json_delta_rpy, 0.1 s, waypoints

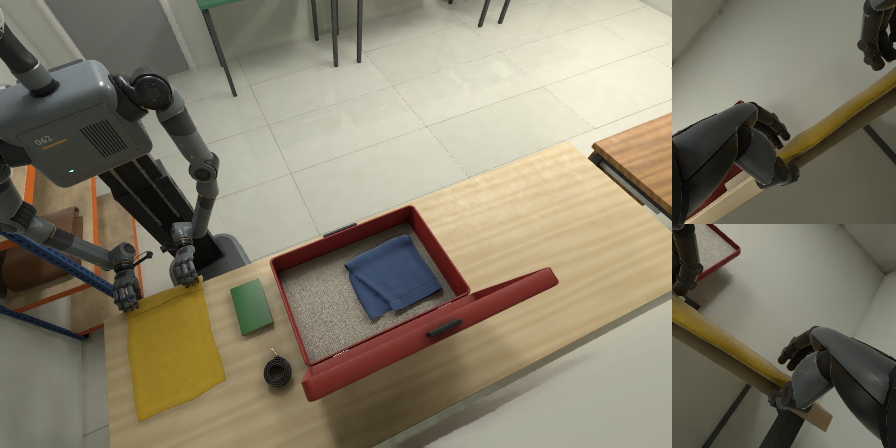R 309 -202 9, 81 -13 -58, 57 -10 82, 42, tips 17 17 124, 26 76 125, 6 76 125, -15 76 121. L 336 -7 5, 80 -13 -58, -57 9 -81, 40, tips 17 -19 123, 26 -75 124, 6 -76 124, -15 -75 121. Base. Camera 1069 229 1172, -46 26 -85, 54 84 -4

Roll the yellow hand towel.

{"right": {"position": {"x": 4.3, "y": -1.1, "z": 1.5}, "rotation": {"roll": 0.1, "pitch": 0.5, "yaw": 0.0}, "grip": 0.35, "thumb": {"thumb_x": 0.0, "thumb_y": 4.0, "thumb_z": 0.0}, "index": {"index_x": 0.1, "index_y": -4.4, "index_z": 0.0}, "middle": {"middle_x": 0.0, "middle_y": -4.5, "middle_z": 0.0}, "ring": {"ring_x": -0.1, "ring_y": -4.3, "ring_z": 0.0}}, "left": {"position": {"x": 5.0, "y": -0.4, "z": 2.1}, "rotation": {"roll": 0.1, "pitch": -0.2, "yaw": 0.0}, "grip": 0.34, "thumb": {"thumb_x": 0.0, "thumb_y": -4.2, "thumb_z": -0.5}, "index": {"index_x": 0.0, "index_y": 2.6, "index_z": 0.0}, "middle": {"middle_x": 0.0, "middle_y": 0.7, "middle_z": 0.0}, "ring": {"ring_x": -0.2, "ring_y": 2.9, "ring_z": 0.0}}, "base": {"forward": 0.8, "left": 0.0, "turn_left": 0.0}}
